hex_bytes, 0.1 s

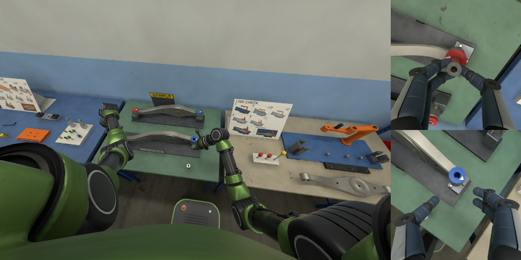R 21 764 400, -20 87 46, 83 -10 55, 64, tips 0 -41 145, 12 40 147, -12 40 146. L -560 803 497, 7 100 -7, -99 6 -14, 6, tips 0 12 144, 12 -16 147, -12 -6 143. Base. Camera 956, 0 84 55, 100 0 0

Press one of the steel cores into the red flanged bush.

7D07A77FB8247BE8D194D8008468008007BA8008007B98017FD80584B800800800FFF800800800800800800800800800800800800
